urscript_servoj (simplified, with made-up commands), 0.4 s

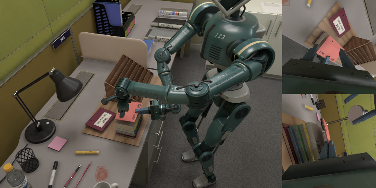R joints 58 -8 -122 68 -12 -101 37, 510 27 130, 97 -22 -7, 6 -4 100, 2. L joints 84 20 -93 59 -78 67 -145, 606 76 229, 8 -34 -94, -3 -94 33, 70. Torso joints 467. Base. Camera 703 883 1047, -18 -72 -67, -96 26 -2
right: servoj([1.0048, -0.1333, -2.1323, 1.1898, -0.2155, -1.7580, 0.6515])
right: rq_move(250)
left: servoj([1.4747, 0.3535, -1.6308, 1.0321, -1.3701, 1.1728, -2.5348])
left: rq_move(93)
set_torso([0.467])
set_base([0.000, 0.000, 0.0000])

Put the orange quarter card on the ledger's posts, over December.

right: servoj([0.9848, -0.1422, -2.1247, 1.1563, -0.2336, -1.7383, 0.6476])
right: rq_move(254)
set_base([0.000, 0.000, -0.0002])
